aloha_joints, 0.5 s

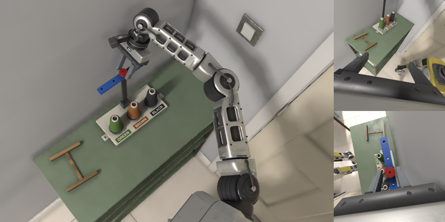R joints 115 65 -103 53 -63 96 -69, 493 -488 281, 21 37 -91, 87 -49 0, 37. L joints 56 36 -29 108 -77 90 -28, 409 73 278, -5 -79 -62, -100 3 4, 110. Torso joints 436. Camera 270 7 1179, 4 -41 -91, -94 -31 10
[0.981, 0.633, -0.514, 1.893, -1.340, 1.567, -0.483, 1.00, 2.016, 1.132, -1.801, 0.925, -1.108, 1.677, -1.201, 0.34, 0.436]

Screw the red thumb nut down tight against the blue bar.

[0.980, 0.633, -0.514, 1.893, -1.339, 1.567, -0.484, 1.00, 2.014, 1.132, -1.802, 0.923, -1.111, 1.674, -1.200, 0.34, 0.436]
